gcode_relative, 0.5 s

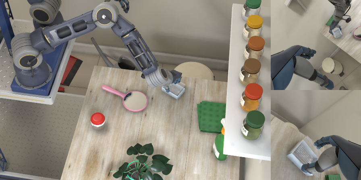R 803 -24 50, 13 7 -99, 47 87 12, 60, tips 13 3 105, 19 76 106, 5 76 105, -9 36 46. L 515 152 304, 0 0 -100, -100 0 0, 81, tips 13 10 103, 18 -89 104, 3 -89 105, -11 -90 102. Camera 864 -1285 1654, -11 60 -80, 99 17 -1

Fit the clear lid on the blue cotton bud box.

T1 G91 G1 X-0.1 Y0.4 Z-11.0 A0.3 B0.0 C0.2 S45.7
T2 G91 G1 X0.0 Y-0.1 Z0.0
